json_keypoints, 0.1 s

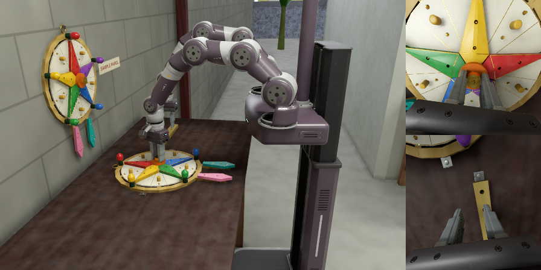R 507 -240 93, 0 0 -100, 99 -14 0, 39. L 505 50 61, 0 0 -100, 83 -56 0, 27. Base. Camera 253 1251 642, 5 -93 -37, -100 -5 -2
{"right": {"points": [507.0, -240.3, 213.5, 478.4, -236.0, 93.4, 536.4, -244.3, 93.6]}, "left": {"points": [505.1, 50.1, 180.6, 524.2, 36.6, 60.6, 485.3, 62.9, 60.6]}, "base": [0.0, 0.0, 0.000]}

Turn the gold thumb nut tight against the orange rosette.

{"right": {"points": [507.2, -239.9, 213.5, 478.5, -235.7, 93.4, 536.4, -244.0, 93.5]}, "left": {"points": [504.3, 49.4, 179.8, 514.4, 32.2, 59.8, 494.9, 65.9, 59.7]}, "base": [0.1, 0.0, 0.000]}
